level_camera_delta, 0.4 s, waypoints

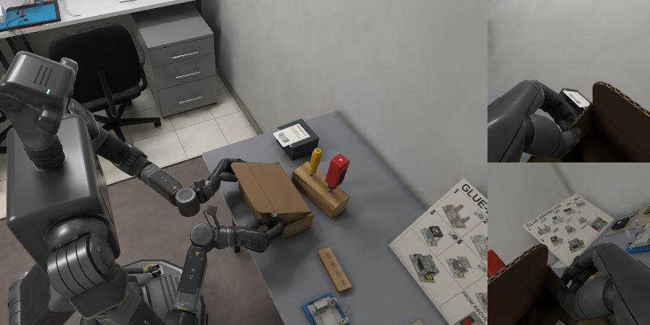R 103 934 568, 75 18 64, 66 -24 -71, 1, tips 17 41 123, 22 60 125, 4 55 124, -10 43 56, -22 42 51. L 19 936 760, 98 18 12, 7 24 -97, 1, tips 19 -40 123, 22 -58 125, 5 -53 123, -10 -42 56, -22 -42 51. Base. Camera 1033, 0 76 65, 100 -1 0

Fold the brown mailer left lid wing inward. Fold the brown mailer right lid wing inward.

R500504503499499501514t499492500i500507500m500508501r500499502l500498503 L501503500500500501514t498508500i500492500m500491501r500501503l500501503 B500500500
